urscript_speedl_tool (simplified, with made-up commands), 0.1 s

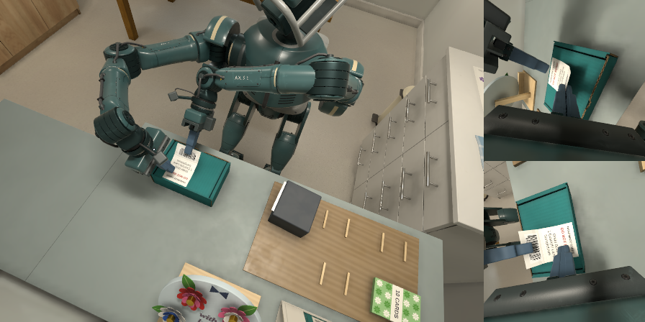R -138 635 309, 39 92 0, -36 16 -92, 0. L -89 637 372, -27 71 -66, 27 71 65, 0. Base. Camera 741, 9 88 47, 99 -10 0

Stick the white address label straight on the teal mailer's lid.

right: speedl(in_tool([-0.004, 0.010, 0.060, 0.00, 0.00, 0.00]), a=5)
right: rq_move(252)
left: speedl(in_tool([0.000, 0.000, 0.000, 0.00, 0.00, 0.00]), a=5)
left: rq_move(254)
set_base([0.000, 0.000, 0.00])
